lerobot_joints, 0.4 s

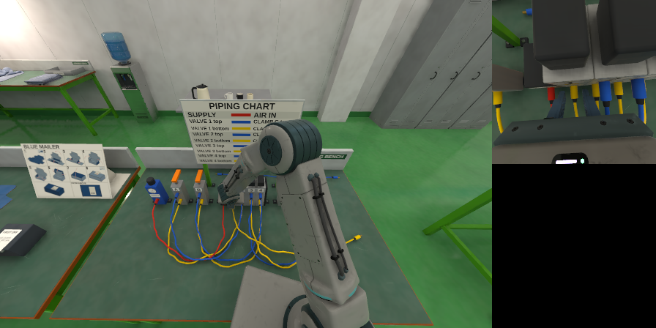R joints -35 39 18 118 -85 24 112, 433 362 68, 40 11 -91, 26 -96 0, 32. Torso joints 598. Base. Camera 4 173 764, 70 20 -69, 27 -96 0
{"j1.pos": -34.8, "j2.pos": 39.3, "j3.pos": 18.2, "j4.pos": 118.0, "j5.pos": -85.3, "j6.pos": 23.8, "j7.pos": 112.0, "grip.pos": 29, "t1.pos": 597.8, "forward.pos": 0.0, "left.pos": 0.0, "turn_left.pos": 0.0}

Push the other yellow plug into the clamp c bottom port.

{"j1.pos": -31.5, "j2.pos": 27.2, "j3.pos": 23.4, "j4.pos": 124.9, "j5.pos": -70.9, "j6.pos": 27.0, "j7.pos": 103.4, "grip.pos": 29, "t1.pos": 597.8, "forward.pos": 0.2, "left.pos": 0.0, "turn_left.pos": 0.0}
